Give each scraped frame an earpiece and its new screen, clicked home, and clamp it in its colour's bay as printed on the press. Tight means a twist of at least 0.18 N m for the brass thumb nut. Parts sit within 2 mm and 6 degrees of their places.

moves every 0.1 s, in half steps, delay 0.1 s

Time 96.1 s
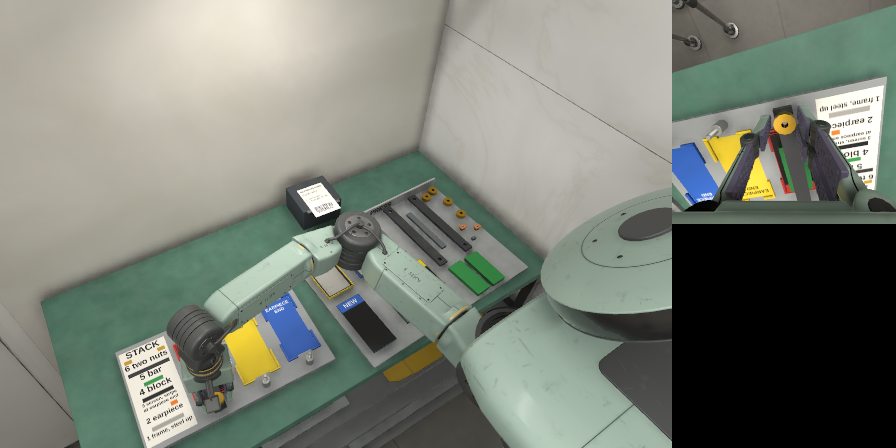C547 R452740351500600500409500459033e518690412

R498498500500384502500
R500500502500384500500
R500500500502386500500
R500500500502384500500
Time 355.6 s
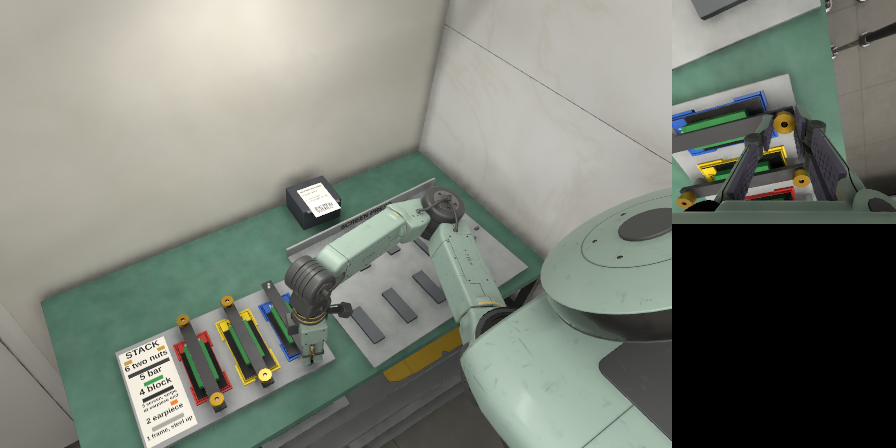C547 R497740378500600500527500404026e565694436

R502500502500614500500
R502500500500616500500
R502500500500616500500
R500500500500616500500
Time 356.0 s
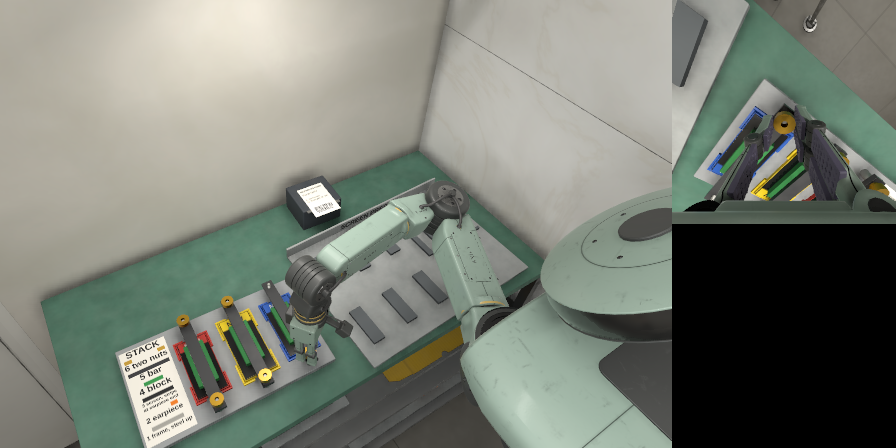C547 R497740378500600500456500410026e566688436

R500500500500618498500
R500500500500616500500
R500500500500618500500
R500500500500614500500
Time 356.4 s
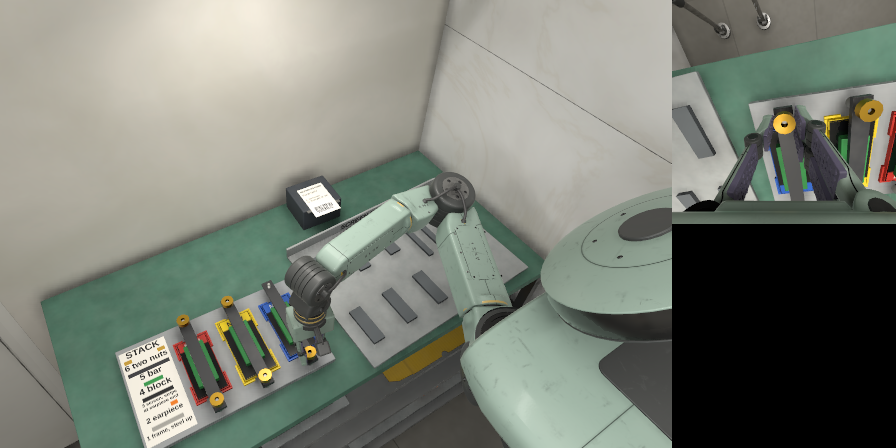C547 R497740378500600500404500473026e567681435

R500500500500618500500
R500500500500614500500
R500500500500614500500e503480495
R500500500500614500500e500496498
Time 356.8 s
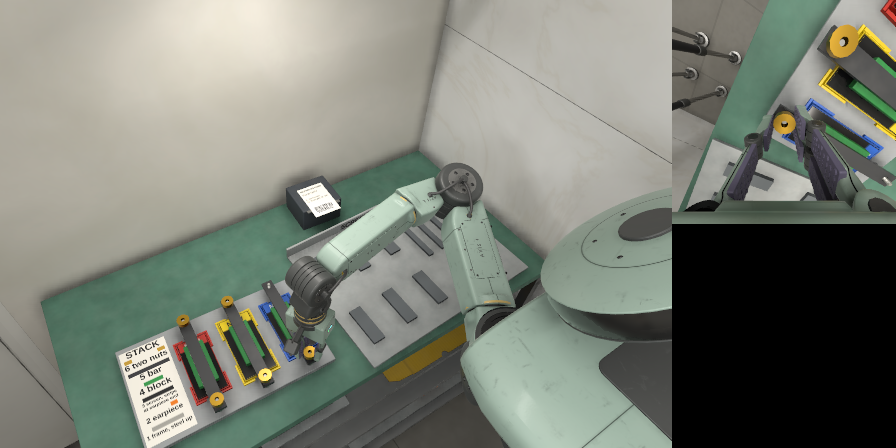C547 R497740378500600500416500554026e569673433

R498500500500614500500
R498500500500614500500e500498500
R498500500500616500500e502500502
R498500502500614500500e499508504
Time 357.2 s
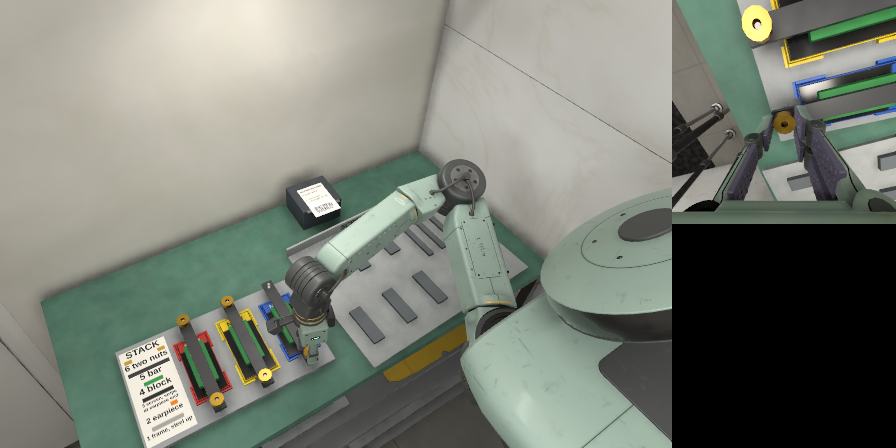C547 R497740378500600500482500598026e569671432

R498500502500614500500e500504502
R498500502500616500500e500494498
R500500502500616500500e502500500
R500500502500614500500e502496498
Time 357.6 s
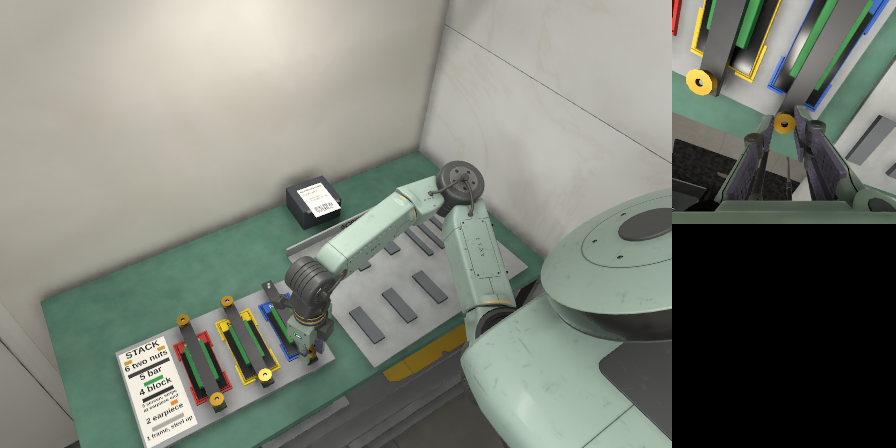C547 R497740378500600500561500579026e569671432

R500500502500614500500e500506502
R500500502500614500500e500500500
R500500502500614500500
R500500502500608500507
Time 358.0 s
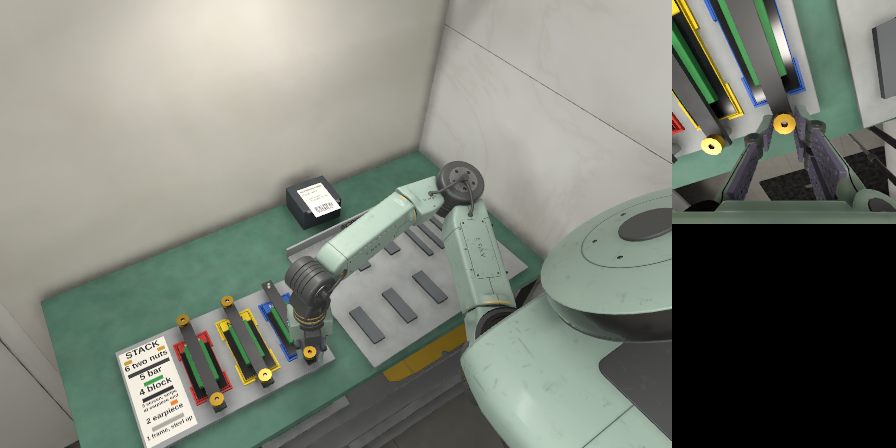C547 R497740378500600500600500509026e569672433

R500500502500570500500
R500500502500522500500
R500500500500460500500e496520507
R500500498500412500500
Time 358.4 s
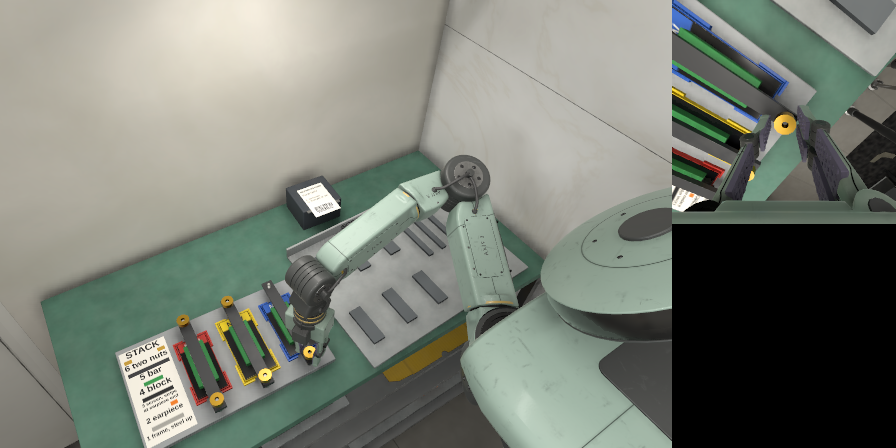C547 R497740378500600500591500459033e570666431

R500500498500390500500
R500500500502388500500
R500500500502386500500e490542510
R500500498500384500500
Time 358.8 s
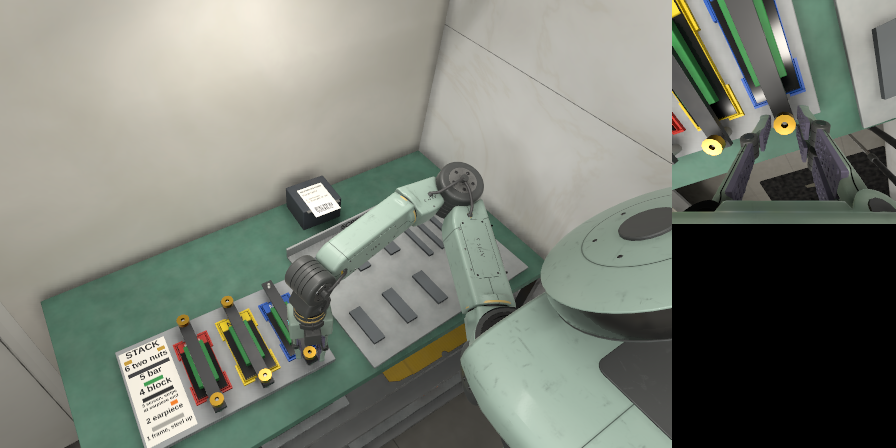C547 R497740378500600500596500528033e569674433

R500502500500386500500
R502500500500384500500
R500500498500386500500
R500500498502386500500e490538506
